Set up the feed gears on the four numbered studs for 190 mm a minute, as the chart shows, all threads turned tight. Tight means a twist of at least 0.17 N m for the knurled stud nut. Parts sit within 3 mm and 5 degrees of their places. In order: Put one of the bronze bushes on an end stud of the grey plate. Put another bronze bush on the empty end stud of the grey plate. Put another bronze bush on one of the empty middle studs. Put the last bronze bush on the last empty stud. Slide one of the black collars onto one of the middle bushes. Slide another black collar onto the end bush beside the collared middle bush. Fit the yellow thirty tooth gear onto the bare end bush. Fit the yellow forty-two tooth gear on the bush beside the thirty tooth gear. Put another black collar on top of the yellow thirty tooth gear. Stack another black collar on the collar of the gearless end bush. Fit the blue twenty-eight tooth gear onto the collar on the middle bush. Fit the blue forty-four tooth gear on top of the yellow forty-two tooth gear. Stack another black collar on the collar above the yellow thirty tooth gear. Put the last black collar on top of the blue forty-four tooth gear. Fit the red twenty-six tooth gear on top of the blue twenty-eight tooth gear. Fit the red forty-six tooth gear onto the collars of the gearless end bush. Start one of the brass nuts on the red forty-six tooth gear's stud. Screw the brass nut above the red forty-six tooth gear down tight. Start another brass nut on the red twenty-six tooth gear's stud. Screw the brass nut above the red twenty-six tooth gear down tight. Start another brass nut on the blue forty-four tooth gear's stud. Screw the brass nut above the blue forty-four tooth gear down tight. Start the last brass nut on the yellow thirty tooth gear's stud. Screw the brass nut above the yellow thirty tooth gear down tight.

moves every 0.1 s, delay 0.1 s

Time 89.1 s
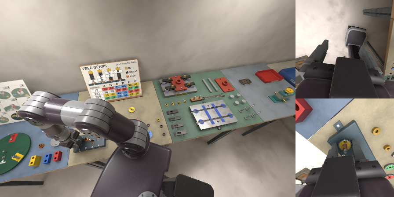C554 R390694301500600500522500598045e423575295 L380649196501600500531500595094e424537195 E428554

R521469523
R531485535500500500503
R535496541
R537501541500500499504
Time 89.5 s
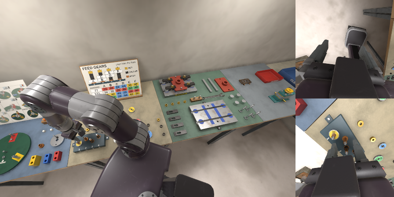C554 R398681311499600500522500598048e431564299 L380649196501600500531499595094e423537195 E428554

R538502540
R539503539501501499503
R541504537
R541505536501500500503
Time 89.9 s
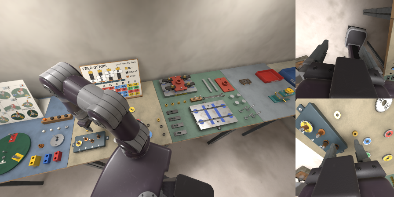C554 R414682327500600500523501597055e438562310 L380649196501600500531499595094e423537195 E428554

R541506536
R542507535500500499503
R542507535
R543507534501500499504
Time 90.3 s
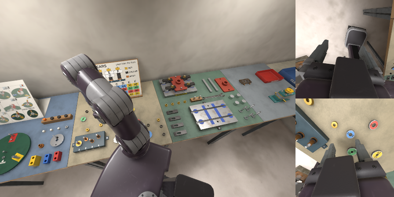C554 R430685341499600499522501597061e447562322 L380649196501600500531499595094e423537195 E428554

R544507532
R545507531
R546508530
R546510529
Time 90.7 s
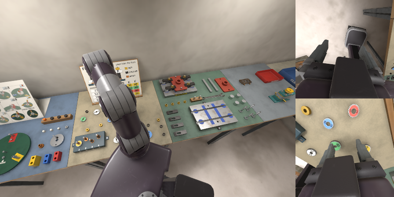C554 R446687353499600499522501597065e458565332 L380649196501600500531499595094e423537195 E428554

R546510528501501499500
R542510524501501499503
R534510519
R523508511
